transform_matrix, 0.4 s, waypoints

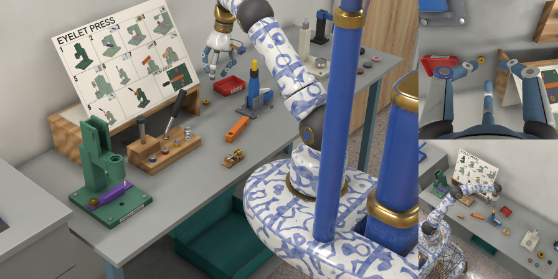R 607 -214 142, 9 18 -98, 51 84 20, 43, tips 0 -29 146, 26 15 146, -26 15 146. Base. Camera -543 1037 1033, 57 -60 -56, -74 -68 -2
matrix: -0.856 0.508 0.093 0.607 0.517 0.838 0.177 -0.214 0.013 0.200 -0.980 0.142; gripper: 0.043; thumb: 0.000 -0.029 0.146; index: 0.026 0.015 0.146; middle: -0.026 0.015 0.146
base: 0.000 0.000 0.000

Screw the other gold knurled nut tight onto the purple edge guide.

matrix: -0.870 0.481 0.111 0.647 0.493 0.847 0.198 -0.223 0.001 0.227 -0.974 0.057; middle: -0.025 0.015 0.146
